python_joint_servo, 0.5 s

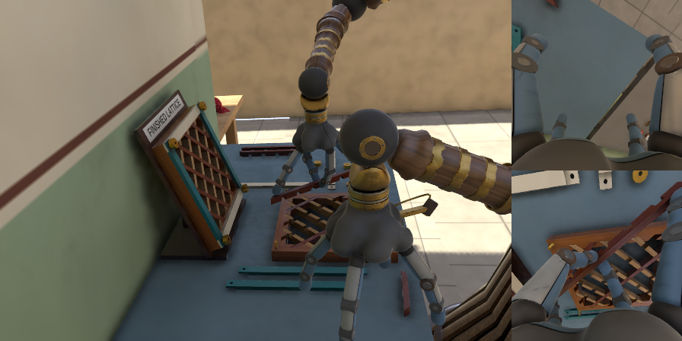R joints 29 73 -114 102 68 -72 -47, 573 -39 90, -1 0 -100, -60 80 0, 6, tips 0 -11 178, 136 1 166, 0 15 179, -141 1 162. L joints 96 35 -77 112 38 -115 -24, 479 562 170, 0 0 -100, -94 34 0, 195, tips 0 110 179, 110 0 179, 0 -110 179, -110 0 179. Torso joints 510. Base. Camera 527 1216 713, 16 -89 -42, -99 -14 -9
right.servo_j([0.507, 1.269, -1.982, 1.772, 1.179, -1.255, -0.823])
right.gripper.move(0.006)
right.move_thumb(0.000, -0.011, 0.178)
right.move_index(0.136, 0.001, 0.166)
right.move_middle(0.000, 0.015, 0.179)
right.move_ring(-0.141, 0.001, 0.162)
left.servo_j([1.676, 0.614, -1.337, 1.948, 0.664, -2.010, -0.413])
left.gripper.move(0.195)
left.move_thumb(0.000, 0.110, 0.179)
left.move_index(0.110, 0.000, 0.179)
left.move_middle(0.000, -0.110, 0.179)
left.move_ring(-0.110, 0.000, 0.179)
torso.move(0.510)
base.move(0.000, 0.000, 0.000)

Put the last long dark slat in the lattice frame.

right.servo_j([0.304, 1.216, -1.946, 1.674, 1.160, -1.257, -0.835])
right.gripper.move(0.000)
right.move_thumb(0.000, 0.001, 0.170)
right.move_middle(0.000, 0.001, 0.171)
left.servo_j([1.676, 0.614, -1.337, 1.950, 0.664, -2.011, -0.412])
